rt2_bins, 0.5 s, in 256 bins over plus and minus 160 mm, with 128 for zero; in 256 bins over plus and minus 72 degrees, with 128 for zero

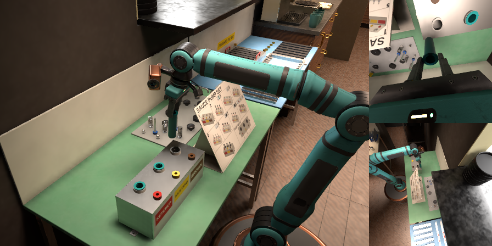R 493 55 1079, 20 0 -98, -7 100 -1, 38. Base. Camera -27 892 1666, 41 -73 -54, -86 -51 3

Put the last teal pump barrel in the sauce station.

0 110 145 117 128 129 125 255 128 128 128
